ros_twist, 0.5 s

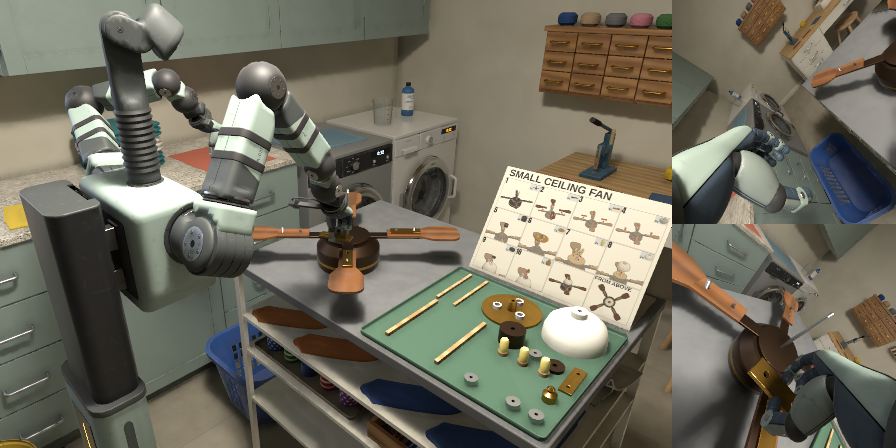R 480 -91 141, 0 1 -100, 91 41 0, 12, tips 15 21 91, 17 55 92, 5 38 53, -8 36 47. L 426 332 282, 0 0 -100, -99 -17 0, 48, tips 13 -9 104, 17 -70 106, 4 -70 105, -10 -71 103. Base. Camera -320 -923 712, 63 66 -42, 72 -69 -1

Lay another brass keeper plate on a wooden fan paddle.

right_twist: {linear: {x: 0.000, y: 0.236, z: 0.039}, angular: {x: 0.00, y: 0.00, z: 0.38}}
right_gripper: {position: 0.000}
right_thumb: {thumb_x: 0.000, thumb_y: 0.000, thumb_z: 0.000}
right_index: {index_x: 0.000, index_y: 0.000, index_z: 0.000}
right_middle: {middle_x: 0.000, middle_y: 0.000, middle_z: 0.000}
right_ring: {ring_x: 0.000, ring_y: 0.000, ring_z: 0.000}
left_twist: {linear: {x: 0.000, y: 0.000, z: 0.000}, angular: {x: 0.00, y: 0.00, z: 0.00}}
left_gripper: {position: 0.048}
left_thumb: {thumb_x: 0.000, thumb_y: 0.000, thumb_z: 0.000}
left_index: {index_x: 0.000, index_y: 0.000, index_z: 0.000}
left_middle: {middle_x: 0.000, middle_y: 0.000, middle_z: 0.000}
left_ring: {ring_x: 0.000, ring_y: 0.000, ring_z: 0.000}
cmd_vel: {linear: {x: 0.000, y: 0.000}, angular: {z: 0.000}}
